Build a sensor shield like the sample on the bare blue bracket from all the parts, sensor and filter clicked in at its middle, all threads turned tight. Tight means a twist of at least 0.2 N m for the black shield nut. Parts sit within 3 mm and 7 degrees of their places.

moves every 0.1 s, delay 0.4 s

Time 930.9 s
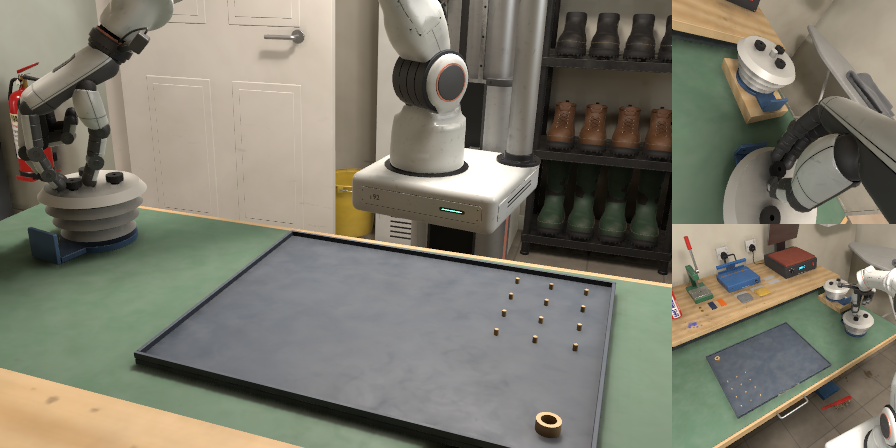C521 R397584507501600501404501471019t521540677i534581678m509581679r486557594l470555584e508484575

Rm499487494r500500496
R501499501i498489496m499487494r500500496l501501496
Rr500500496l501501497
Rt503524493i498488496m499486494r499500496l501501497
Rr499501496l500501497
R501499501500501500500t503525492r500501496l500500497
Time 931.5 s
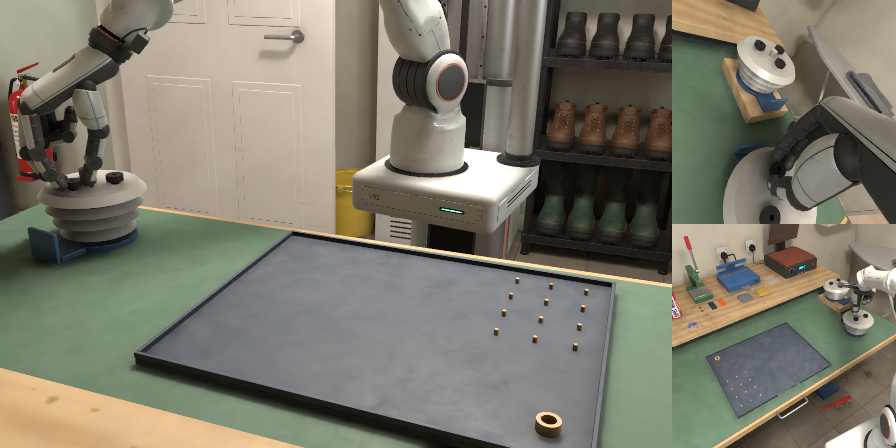C521 R397584507501600501404501471016t521544677i533581678m509581679r486557590l470556581e508484575

R501499501500506500500t503526492r500501496l500501497
R501499501500512500500i497487495m499486493r500501496l500501497
R501499501500515500500t503528491m499485493
R501499501500515500500t504529491i497487495r499502498l500501498
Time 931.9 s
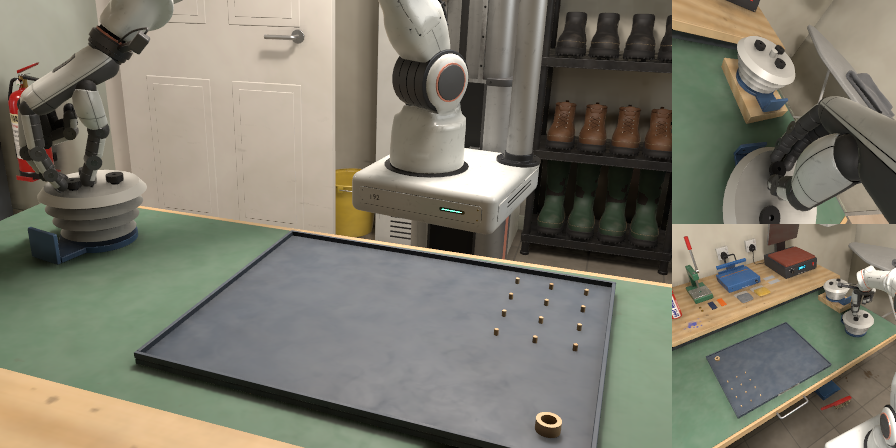C521 R397584507501600501404501471015t521543677i534581678m509580679r486558585l470558577e508484575

R501500501500515500500t505530490i497487495m499483492
R501500501500515500500i497487495r499502499
R501500501501515500500t507530490r500502499
R501500501501515499500
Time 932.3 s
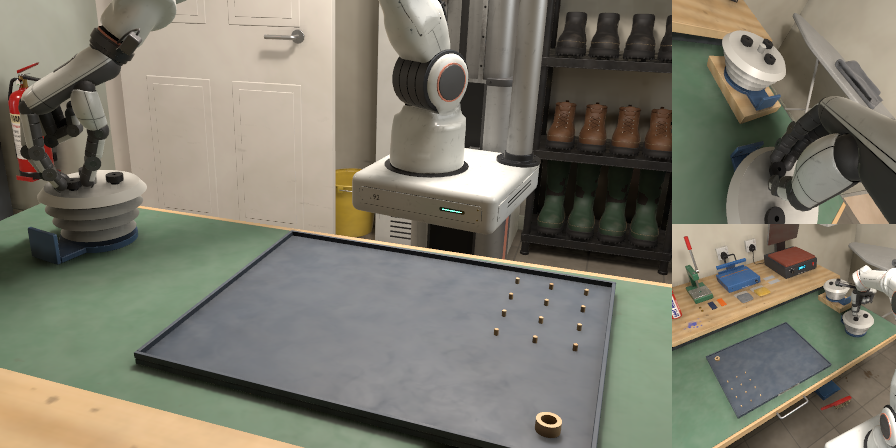C521 R397584507501600500401501488015t519544677i534580678m509581679r486558581l469559573e508485573

R501499500500516499500
R501499501500515500500t510527491i497489496m498484492
R501500501500515500500t511529491m498483492
R501500501500515500500t512530490i497489495m497482491
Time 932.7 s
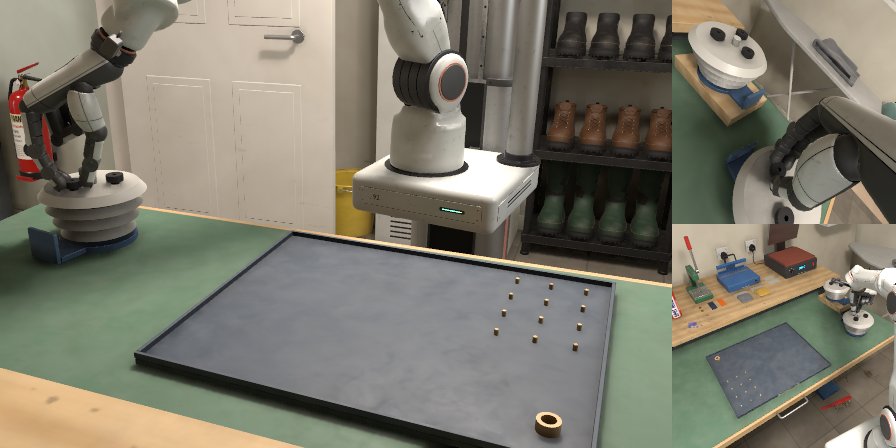C521 R397584507501600500401501510014t517544676i534579678m510580679r486561580l469559572e507487569

R501500501500515499500
R501500501500516500500t513530490m498482491
R500500501500516500500
R501499501500514500500
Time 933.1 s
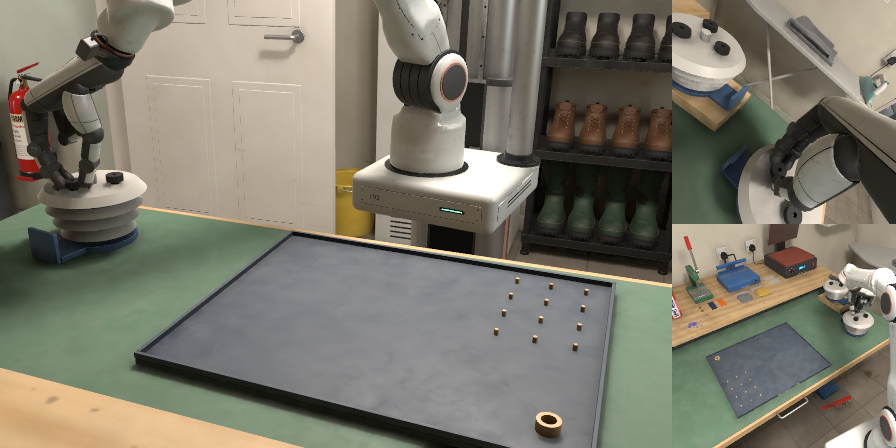C521 R397584507500600499405500532013t516545676i534578677m510581679r486561579l469559572e505490565

R501500500500509500500t514530490i497488496
hold
hold
R500500500
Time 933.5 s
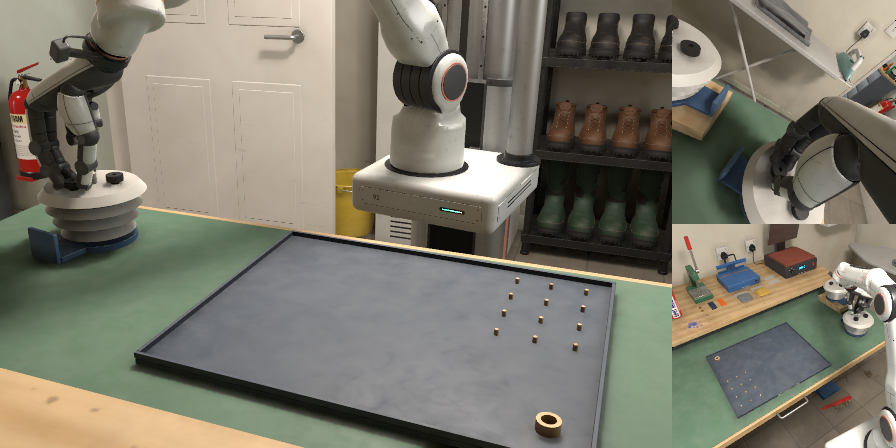C521 R397584507500600499415500553012t516545676i534578677m509580678r486561579l469559572e502493561

R500500500500501499500
R500500501500507500500t515530490i496488495
R501499501500514500500
R501499501500517500500
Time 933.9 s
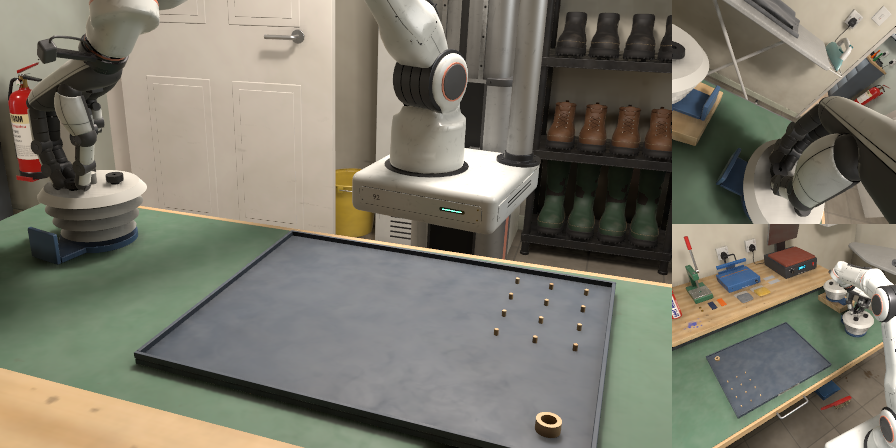C521 R397584507500600499418500557012t517545676i534578677m509580678r486561579l469559572e502494560

R501500501500518500500
R501500501500518500500
R501500500500517500500
R501500500500511500500
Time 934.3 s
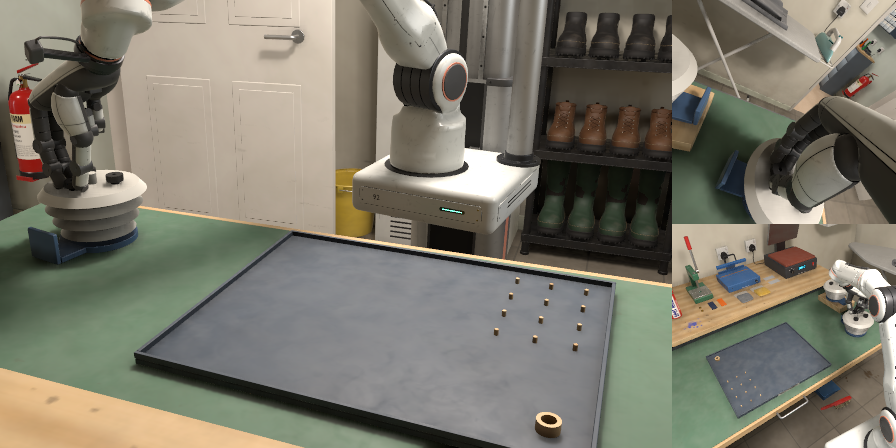C521 R397584507500600499428500569013t520545676i534578678m509580678r486561579l469559572e499498557

hold
hold
R501499501500500500500
hold
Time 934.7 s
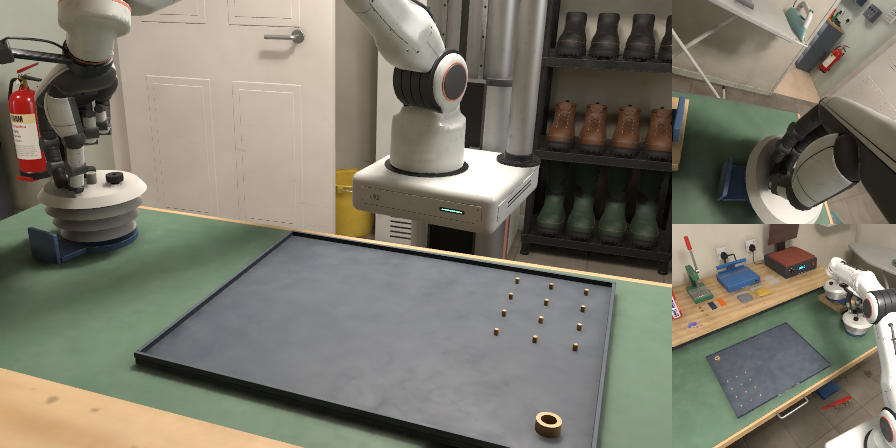C521 R397584507499600500445500583013t520545677i534578678m509580678r486561579l469559572e495504553

hold
hold
hold
Rt506519495i498492497m499490496
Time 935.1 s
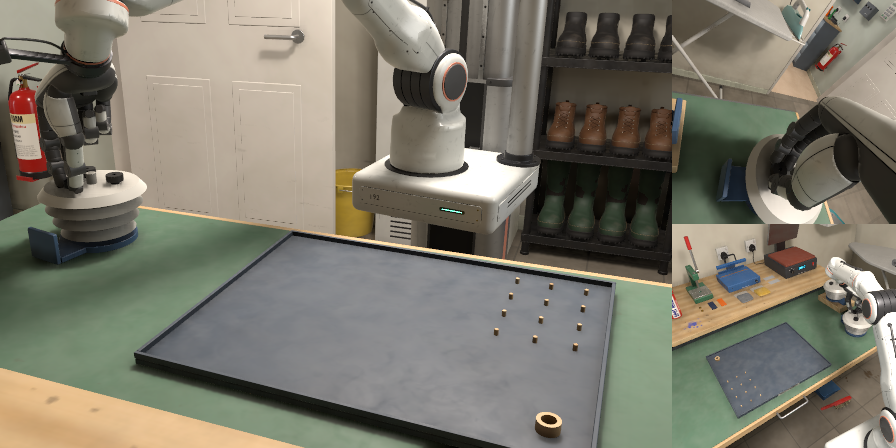C521 R397584507499600500444499583013t521545677i534578678m509580678r486561579l469559572e495504553

Rt501503499i500499499m500498499
Rt500499500i500501500m500501500
Rt500498500i500501500m501501500
Rt501498500i499502500m500502500
Rt501498500i500502500m500502500
Rt501494500i500511500m500511499r500498503l501498503
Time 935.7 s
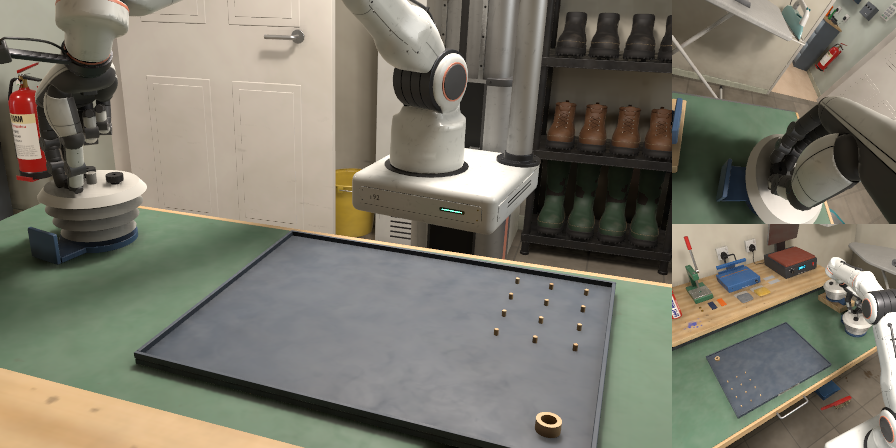C521 R397584507499600500444500583016t521543677i534580678m508581679r486561579l469559572e495504553

Rt500494500i500513500m500515499r500499505l500498505
Rt500497500i500512500m500512499r500496506l501497508
Rt500502500i500504500m500503500r500498508l501498507
Rr500500505l500500504
R501498501t500503500r500501505l500500502
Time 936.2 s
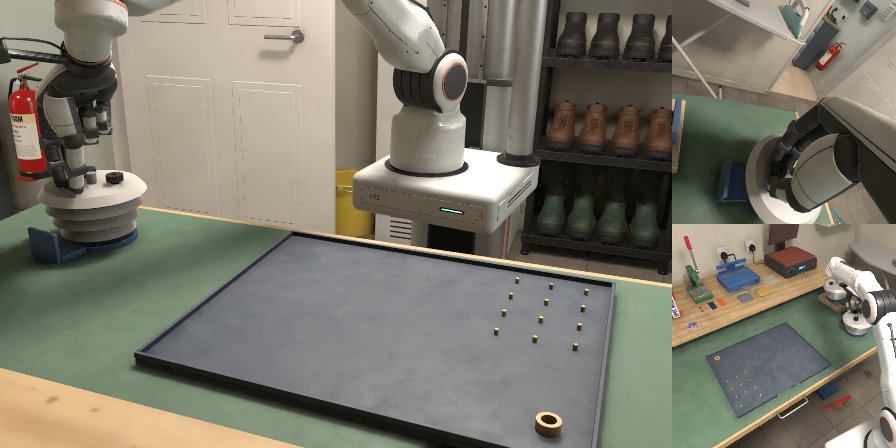C521 R397584507499600500445500583027t521538677i534587678m509588678r486560581l469558574e495504552

R501498500500497500500t500501500r500500503l500500503
R500498500500491500500r500500503l501500502
R500499501500484500500m500499500r500499502l501500502
R500498501500478500500r500499502
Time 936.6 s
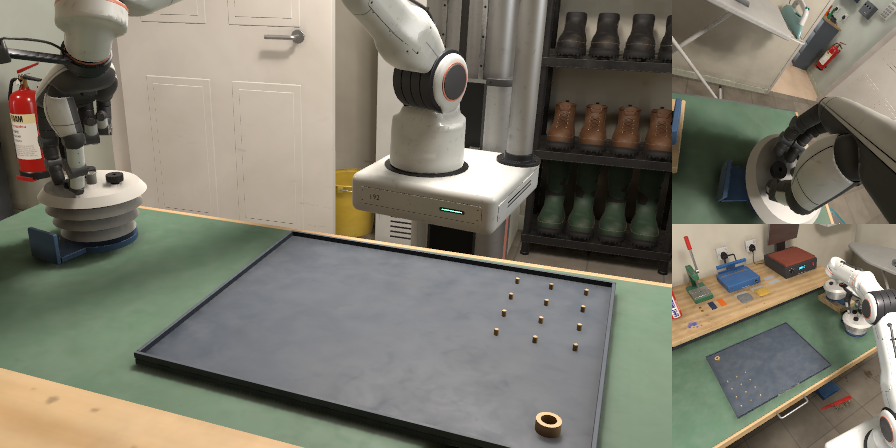C521 R397584507499600500445500583034t521539677i534594678m509595678r486558589l469556581e495504553

R501499501500474500500
R501499501499473500500
R501498501499473501500
R501499501499472501500
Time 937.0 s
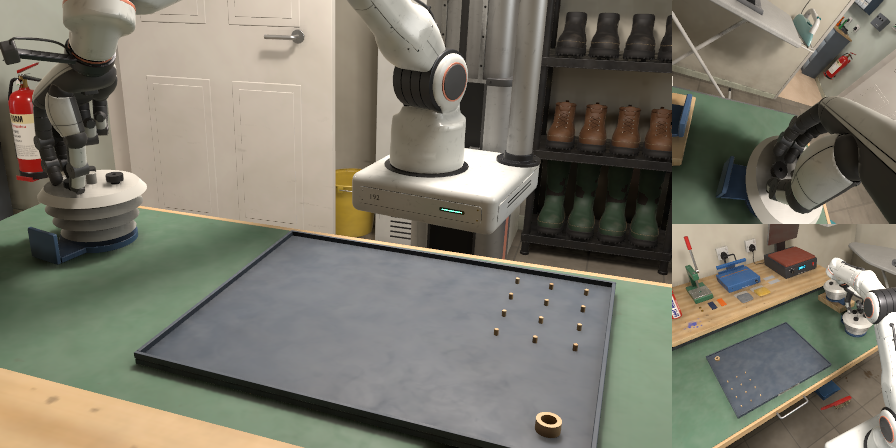C521 R397584507500600500431500572033t521539677i534594678m509594678r486558593l470556584e499498557

R501499500499472500500
R501499501500473500500
R501499501500473500500
R501499501499473500500
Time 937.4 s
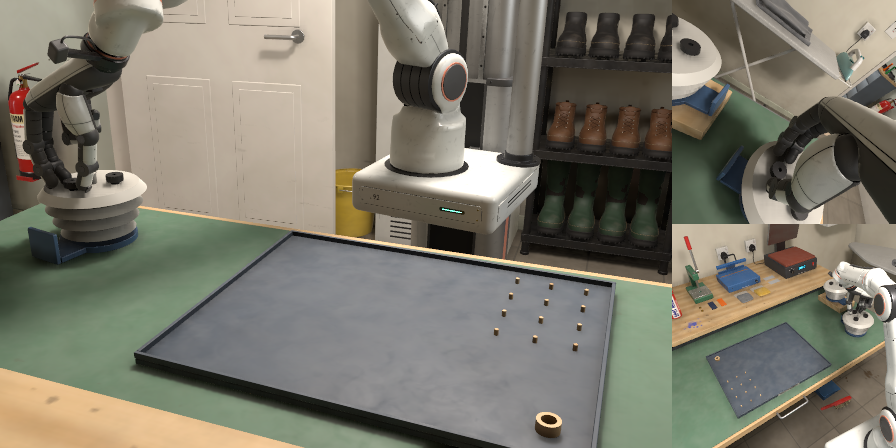C521 R397584507500600500408500539033t522539677i534594678m509593678r486557594l470556584e505490565

R501499501499474500500
R500499501499478500500
R500499501498484500500
hold
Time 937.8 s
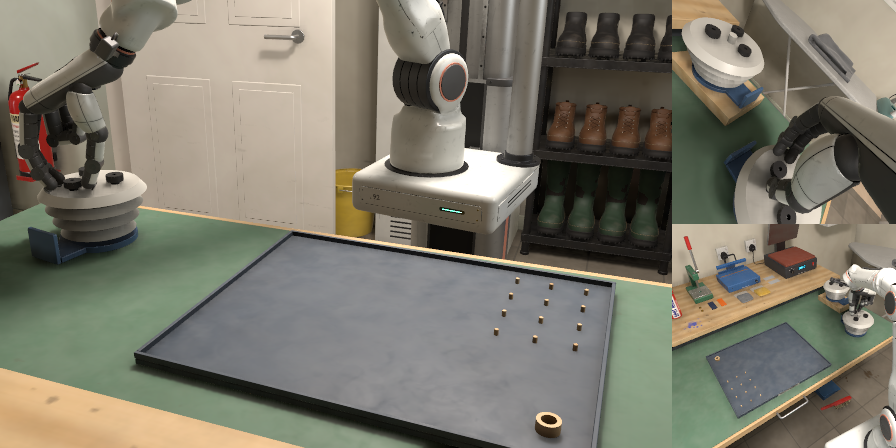C521 R397584506501600501400501498033t522540677i534594678m509593678r486557594l470556584e508486572

R500499502499498501500
hold
hold
hold
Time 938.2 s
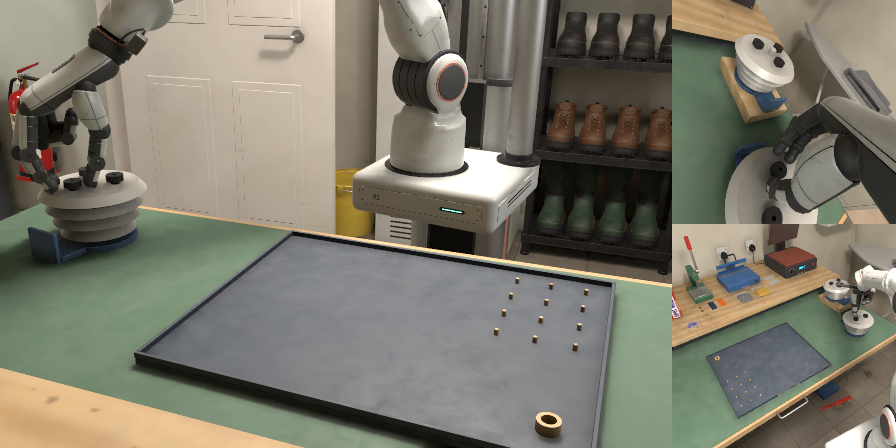C521 R397584506501600501405501470033t522539677i534594678m509593678r486557594l470556584e508485575

hold
R501500500
hold
Rt499500500
hold
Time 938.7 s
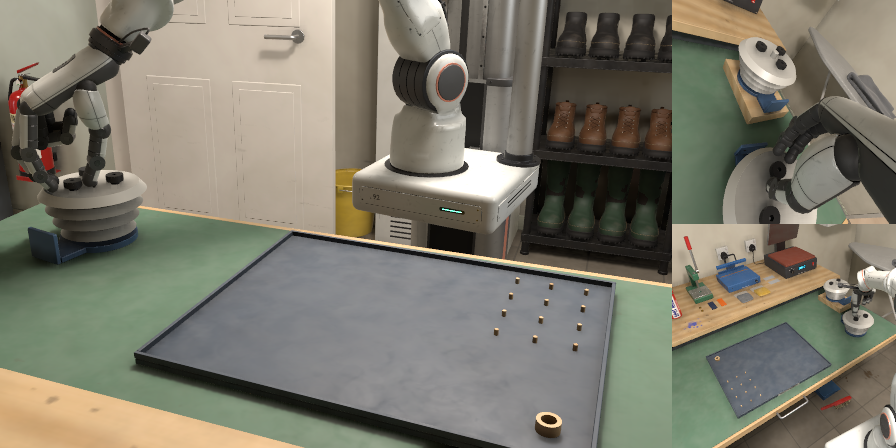C521 R397584506501600500405501469033t521539677i534594678m509593678r486557594l470556584e508484575

hold
Rt500505500i500496500m500496500
R501499502m500495500
Rt500506500i500496500
Rt500500499i500496500m500495500
Ri500496500m500495500
Ri500496500
Ri500496500m500495500
